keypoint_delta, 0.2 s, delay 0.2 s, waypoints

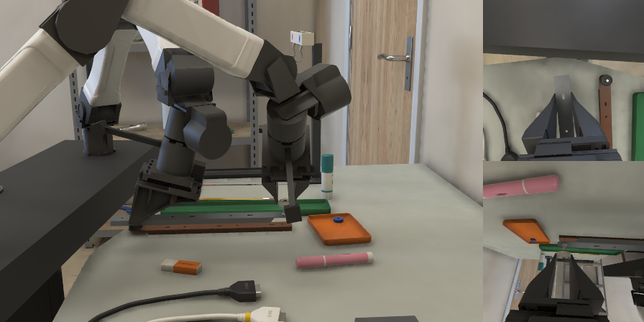R 66 291 888, 4 70 71, -100 -1 6, 24. L -182 314 885, -27 96 0, -3 -1 100, 26. Camera 382, -1 25 97, 100 2 0

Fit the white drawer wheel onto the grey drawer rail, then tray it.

R500501501495501498505500498 L499500501502501493503500502
